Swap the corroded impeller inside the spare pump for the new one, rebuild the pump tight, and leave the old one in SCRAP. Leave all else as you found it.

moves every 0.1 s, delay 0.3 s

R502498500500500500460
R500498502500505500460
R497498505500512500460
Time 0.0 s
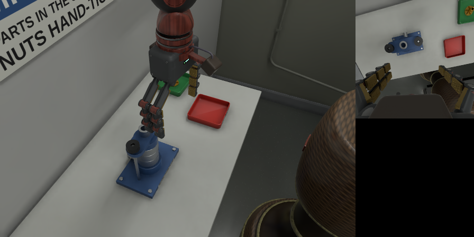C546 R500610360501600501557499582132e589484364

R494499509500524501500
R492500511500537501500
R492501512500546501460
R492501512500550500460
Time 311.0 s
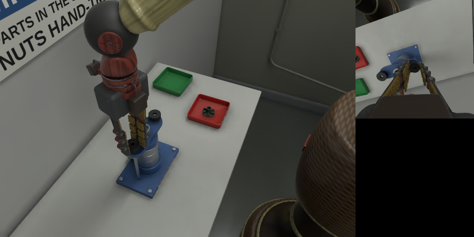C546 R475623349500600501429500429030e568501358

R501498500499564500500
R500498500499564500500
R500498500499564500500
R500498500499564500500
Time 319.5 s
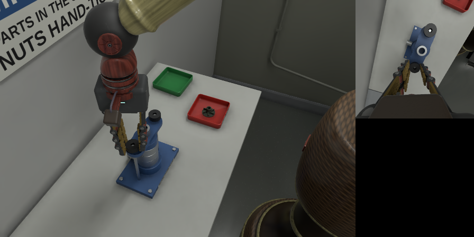C546 R475623349501600500600499499030e567502359

R501498500499560500515
R501498500500539500508
R501498500500516500500
hold
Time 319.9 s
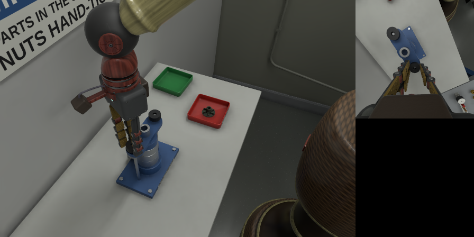C546 R475623349500600500553500415030e568502359

hold
hold
hold
hold
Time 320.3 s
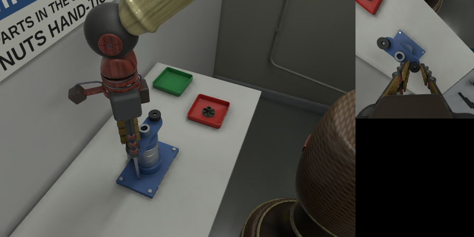C546 R475623349500600500531500405037e568502358

R502498501500475500500
R502498501500450500500
R502498501500437501500
R502498500500436501500
R502498501501436500500
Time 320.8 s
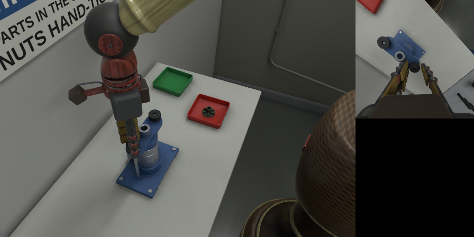C546 R475623349500600500541500409038e568502358

R502498501501436500500
R501498501500436500500
R501498500500436500500
R501498501500436501500
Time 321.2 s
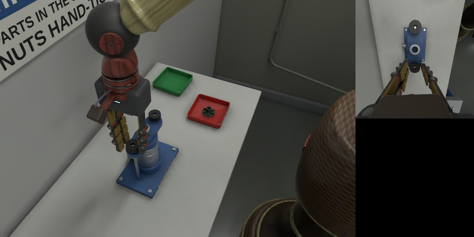C546 R475623349500600500597500475038e568501359

R502498500500436501500
R502498501501436501500
R501498500501436500500
R501498500501436500500
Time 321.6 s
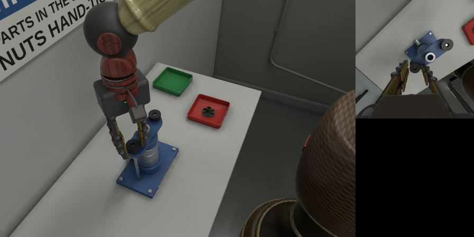C546 R475623349500600500580500560038e568502359

R501498500500436500500
R501498500500436501500
R501498500500436501500
R502498500501436501500
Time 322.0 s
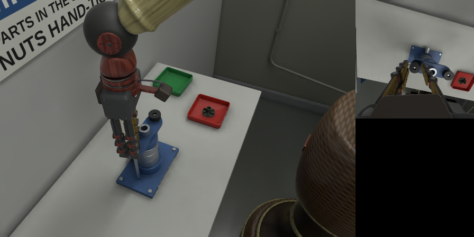C546 R475623349500600500514500599038e567502359

R502498500501436501500
R502498500501436500500
R501498500500436500500
R501498500500436500500
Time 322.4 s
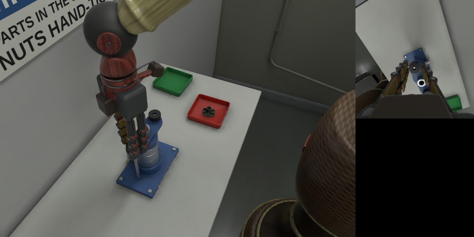C546 R475623349500600500431500573038e567502359

R502498500500436501500
R503498500501436501500
R503498500500436501500
R502498500500436501500
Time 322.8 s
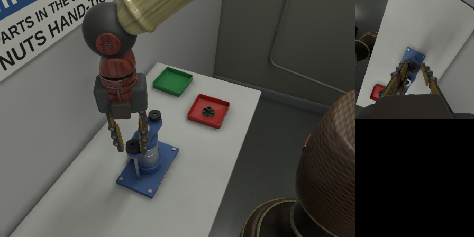C546 R475623349501600500402501480038e567502359

R501498500500440500488
R501498500501461500500
R502499500500484500500
hold
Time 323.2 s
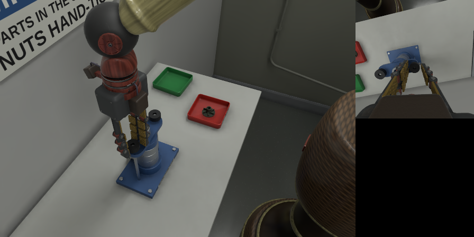C546 R475623349500600500455500411038e568502359

R502498501
hold
R501497500500504501500
R501497500500525500500
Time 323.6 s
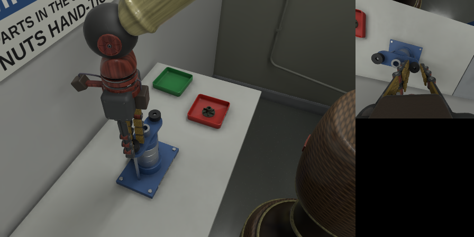C546 R475623349500600500488500401032e567502358

R501497500500548500500
R501497500499562500500
R501497500500564500500
R501497500499564500500
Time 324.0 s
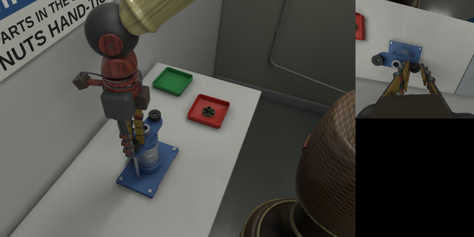C546 R475623349500600500476500403030e568502358

R501497500499564500500
R500497500499564500500
R500497500499564500500
R500497500499564500500
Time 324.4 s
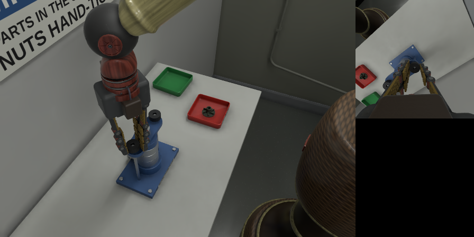C546 R475623349500600501415501447030e567502358

R500497500499564500500
R500497501499564500500
R500497501499565500500
R500497501499565500500
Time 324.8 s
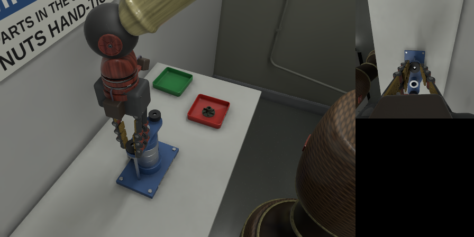C546 R475624349500600500410500543030e567502358

R500497501499564500500
R501497501499564500500
R501497501499564501500
R501497501499564501500
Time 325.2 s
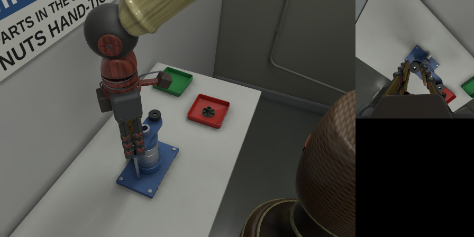C546 R475624349501600501468500595030e567502358

R501497501499564501500
R501497501499565501500
R501497501499565501500
R501497501499564501500
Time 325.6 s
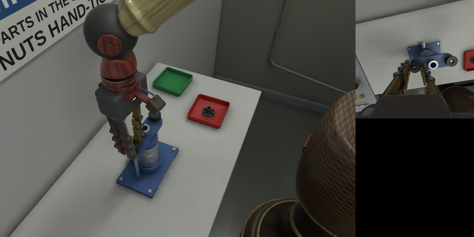C546 R475624349501600500553499585030e567502358

R501497501500564501500
R501497501500564500500
R501497500500564500500
R501498500500564500500
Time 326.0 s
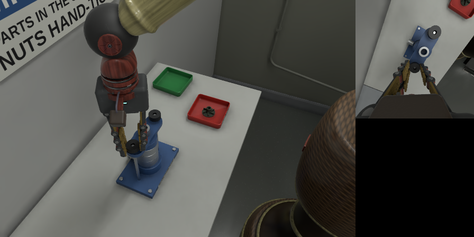C546 R475624349501600500600499499030e567502359

R501498500499560500515
R501497500499539500508
R501497500500516500500
R501497500500503500500
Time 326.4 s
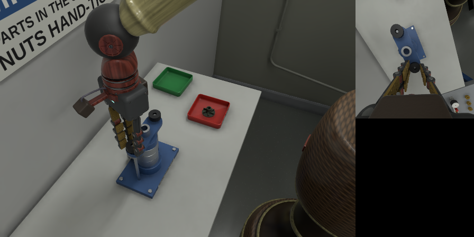C546 R475624349500600500570500429030e568502358

hold
hold
R503499501
hold
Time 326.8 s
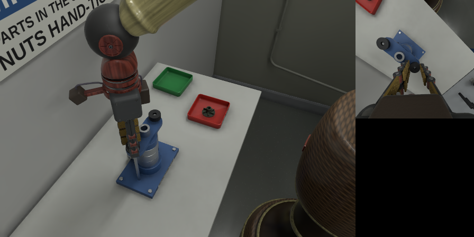C546 R475624349500600500531500405030e568502358

hold
hold
R502498500500477500500
R502498500500454500500
